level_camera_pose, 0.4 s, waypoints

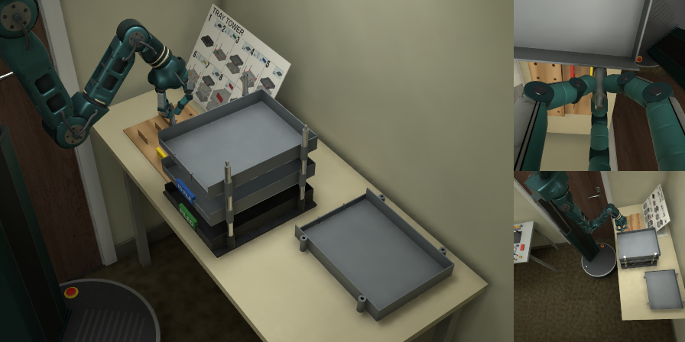R -221 1077 1375, 0 100 0, -98 0 -18, 10, tips 0 -13 152, 11 7 152, -12 7 152. Base. Camera 1363, 0 68 73, 100 0 0
R445769594500600500402500482010t500500500i500500500m500500500 B500500500

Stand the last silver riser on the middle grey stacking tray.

R445769594500600500402500482016t500497500i503502500m497502500
